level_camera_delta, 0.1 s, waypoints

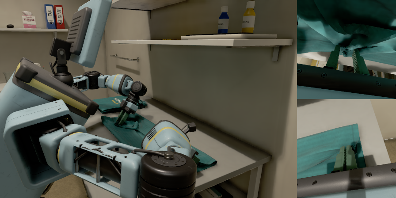R 173 429 685, 64 67 38, 51 0 -86, 3. L -157 420 1038, -50 81 -29, 50 0 -86, 30. Base. Camera 1236, 0 27 96, 100 0 0

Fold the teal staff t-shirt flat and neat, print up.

R500500500500500500501 L500500500501500499496 B499500500
